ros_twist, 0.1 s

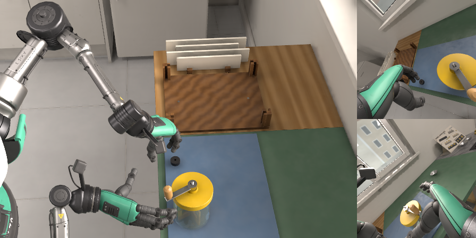R 452 105 204, 77 57 -29, 59 -81 -2, 96, tips 15 -29 113, 21 122 114, 4 123 115, -13 123 111, -28 118 92. L 476 241 179, -7 0 -100, -80 -60 6, 47, tips 15 -16 124, 24 -78 125, 6 -78 126, -10 -40 66, -21 -39 59. Base. Camera 469 -512 1146, 4 67 -74, 100 -7 -1

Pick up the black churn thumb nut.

right_twist: {linear: {x: 0.000, y: 0.000, z: 0.000}, angular: {x: 0.00, y: 0.00, z: 0.00}}
right_gripper: {position: 0.096}
right_thumb: {thumb_x: 0.000, thumb_y: 0.000, thumb_z: 0.000}
right_index: {index_x: 0.000, index_y: 0.000, index_z: 0.000}
right_middle: {middle_x: 0.000, middle_y: 0.000, middle_z: 0.000}
right_ring: {ring_x: 0.000, ring_y: 0.000, ring_z: 0.000}
right_little: {little_x: 0.000, little_y: 0.000, little_z: 0.000}
left_twist: {linear: {x: 0.031, y: 0.106, z: -0.081}, angular: {x: -0.03, y: -0.08, z: -1.04}}
left_gripper: {position: 0.046}
left_thumb: {thumb_x: 0.000, thumb_y: 0.000, thumb_z: 0.000}
left_index: {index_x: 0.000, index_y: 0.000, index_z: 0.000}
left_middle: {middle_x: 0.000, middle_y: 0.000, middle_z: 0.000}
left_ring: {ring_x: 0.000, ring_y: 0.000, ring_z: 0.000}
left_little: {little_x: 0.000, little_y: 0.000, little_z: 0.000}
cmd_vel: {linear: {x: 0.000, y: 0.000}, angular: {z: 0.00}}
